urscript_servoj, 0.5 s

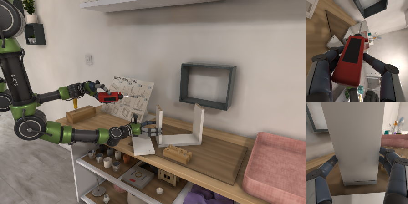R joints 30 -2 77 124 -28 -39, 581 -506 883, 68 -73 4, -73 -68 1, 93, tips 0 -53 145, 12 57 147, -12 57 147. L joints -32 8 92 106 -51 62, 511 -229 1021, 38 -87 -31, -28 -43 86, 35, tips 0 19 141, 12 -33 148, -12 -33 148. Torso joints 633. Base. Camera -199 -1005 1314, 79 53 -30, 56 -83 1
servoj([0.5183, -0.0382, 1.3449, 2.1673, -0.4809, -0.6807]) # right
rq_move(67) # right
set_thumb([0.000, -0.053, 0.145]) # right
set_index([0.012, 0.057, 0.147]) # right
set_middle([-0.012, 0.057, 0.147]) # right
servoj([-0.5515, 0.1360, 1.6002, 1.8499, -0.8889, 1.0844]) # left
rq_move(185) # left
set_thumb([0.000, 0.019, 0.141]) # left
set_index([0.012, -0.033, 0.148]) # left
set_middle([-0.012, -0.033, 0.148]) # left
set_torso([0.633])
set_base([0.000, 0.000, 0.0000])

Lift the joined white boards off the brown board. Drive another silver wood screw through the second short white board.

servoj([0.5190, -0.0595, 1.3961, 2.0939, -0.4570, -0.5714]) # right
rq_move(97) # right
set_thumb([0.000, -0.012, 0.139]) # right
set_index([0.012, 0.021, 0.144]) # right
set_middle([-0.012, 0.020, 0.144]) # right
servoj([-0.5513, 0.1367, 1.6036, 1.8472, -0.8883, 1.0883]) # left
rq_move(215) # left
set_thumb([0.000, -0.012, 0.122]) # left
set_index([0.012, 0.002, 0.136]) # left
set_middle([-0.012, 0.001, 0.136]) # left
set_base([0.000, 0.000, 0.0002])
